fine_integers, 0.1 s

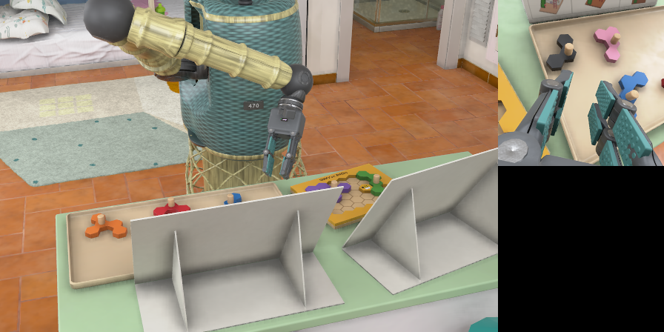R 596 2 102, 60 -31 -74, -46 -89 0, 32. Camera 1956 -236 853, -87 11 -47, 13 99 -2
59571,200,10187,27028,-6600,10420,3153

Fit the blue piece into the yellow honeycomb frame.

59676,-3629,10057,25920,-8669,10015,3157
